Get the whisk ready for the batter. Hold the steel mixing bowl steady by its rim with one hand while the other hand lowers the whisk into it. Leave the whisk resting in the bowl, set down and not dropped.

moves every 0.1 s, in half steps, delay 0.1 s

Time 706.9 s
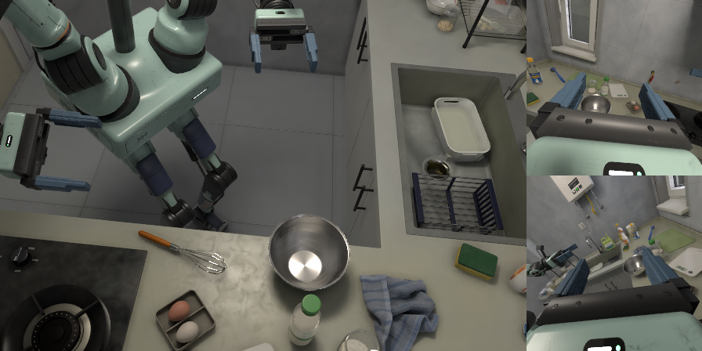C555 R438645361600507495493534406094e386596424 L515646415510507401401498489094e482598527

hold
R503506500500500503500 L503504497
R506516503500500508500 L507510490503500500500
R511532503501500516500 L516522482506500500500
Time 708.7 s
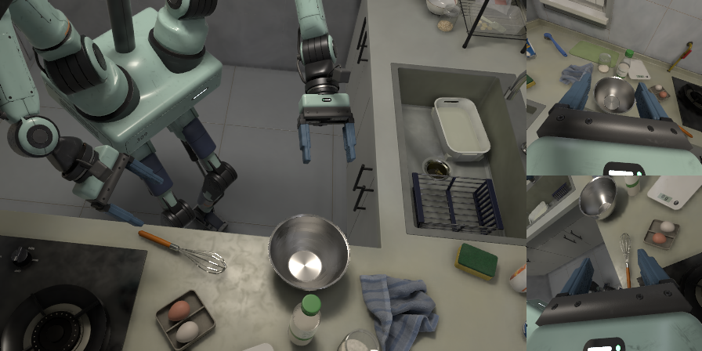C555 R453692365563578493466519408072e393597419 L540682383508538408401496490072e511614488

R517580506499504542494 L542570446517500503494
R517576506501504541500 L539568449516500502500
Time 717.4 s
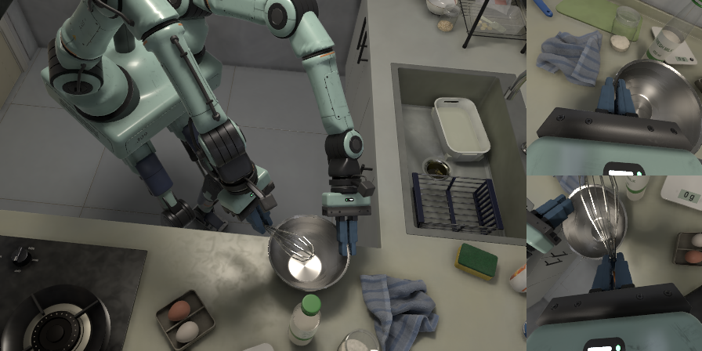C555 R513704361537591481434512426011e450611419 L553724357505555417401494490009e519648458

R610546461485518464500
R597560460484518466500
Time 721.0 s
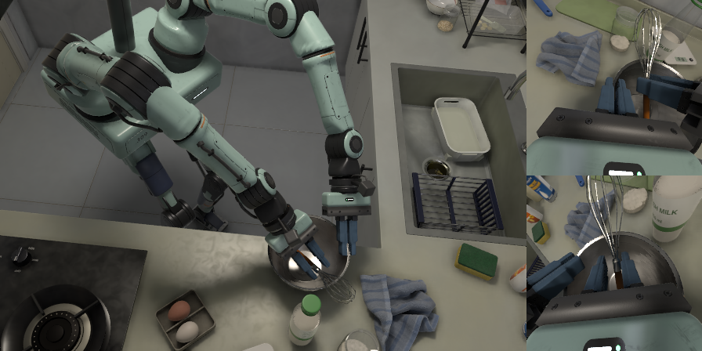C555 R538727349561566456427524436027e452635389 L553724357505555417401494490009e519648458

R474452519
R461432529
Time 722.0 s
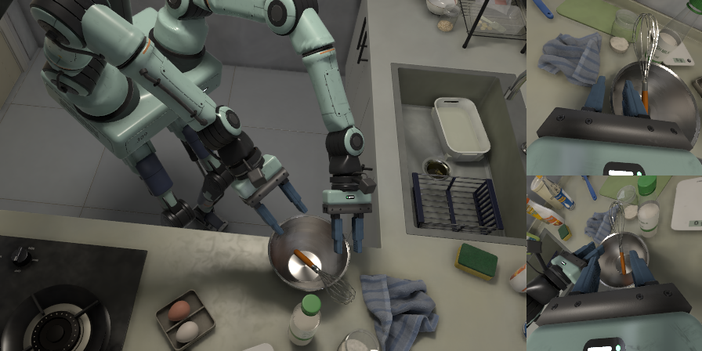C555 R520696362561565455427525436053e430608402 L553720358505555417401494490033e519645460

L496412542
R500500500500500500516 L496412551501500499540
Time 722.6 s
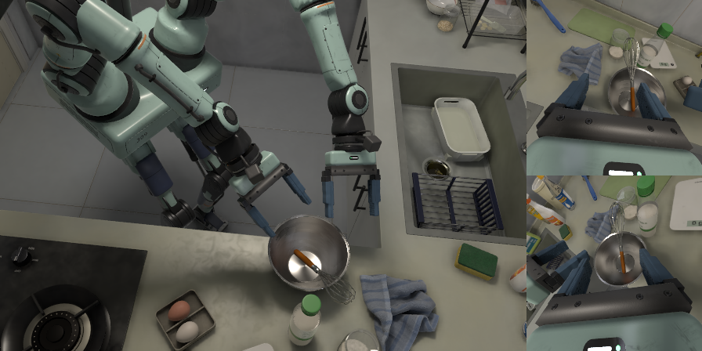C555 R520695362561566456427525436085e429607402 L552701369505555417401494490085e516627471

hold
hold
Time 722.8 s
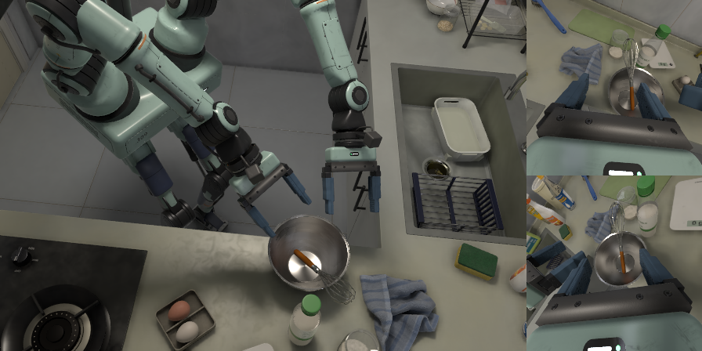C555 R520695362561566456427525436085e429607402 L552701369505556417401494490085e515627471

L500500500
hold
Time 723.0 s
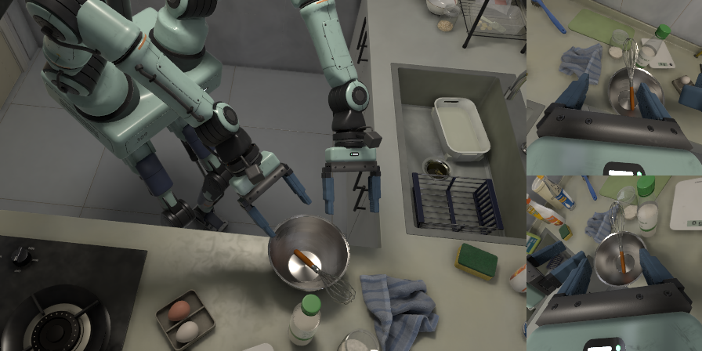C555 R520695362561566456427525436085e429607402 L552701369505556417401494490085e515627471

hold
hold
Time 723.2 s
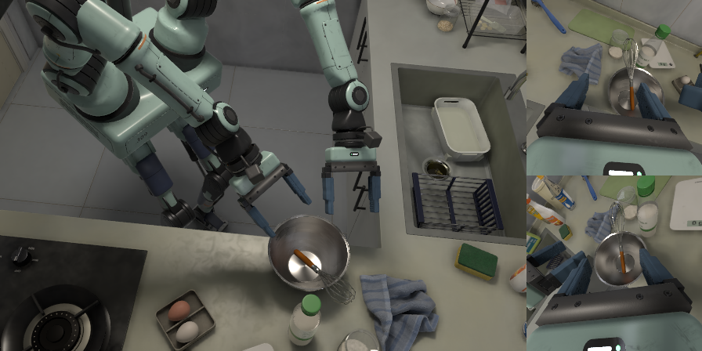C555 R520695362561566456427525436085e429607402 L552701369505556417401494490085e515627471

hold
hold
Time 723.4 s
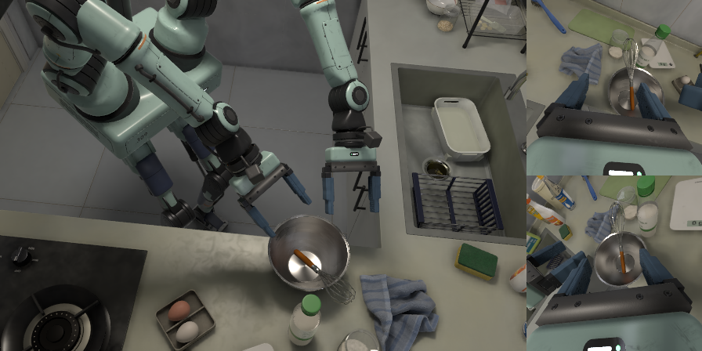C555 R520695362561566456427525436085e429607402 L552701369505556417401494490085e515627471

done
